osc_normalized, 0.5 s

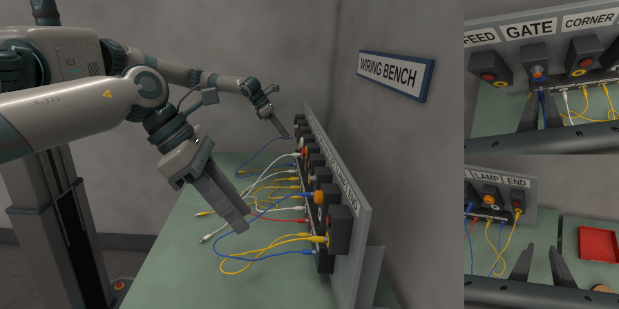R 622 -390 320, 57 1 -82, 2 -100 0, 34. L 741 382 205, 59 0 -81, 1 -100 0, 13. Base. Camera 667 -794 607, -13 91 -38, 99 12 -3

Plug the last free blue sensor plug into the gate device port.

[0.000, 0.000, 0.000, 0.000, 0.000, 0.000, 0.47, 0.070, 0.014, -0.009, 0.000, 0.000, 0.000, 1.00, 0.000, 0.000, 0.000]
